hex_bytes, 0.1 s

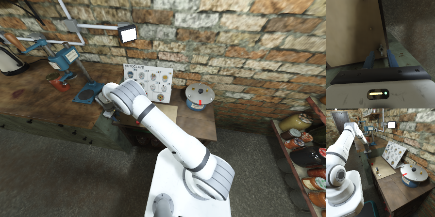R -357 723 428, 1 100 0, -29 0 -96, 34. Camera 789, 0 82 58, 100 0 0

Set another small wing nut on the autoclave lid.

800800800800800800B14
